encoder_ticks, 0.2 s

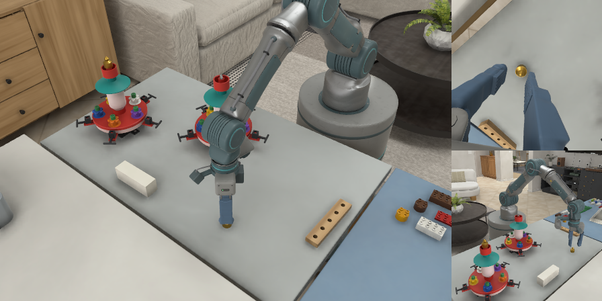R joints 0 41 83 0 54 -131, 687 -4 808, 2 0 -100, -76 -65 -2, 37. Torso joints 35. Base. Camera 1216 465 1640, -56 -49 -67, -64 77 -3
2053,2510,2994,2051,2660,556,37,35,0,0,2048

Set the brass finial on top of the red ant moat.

2054,2527,2997,2051,2645,552,37,35,0,0,2048
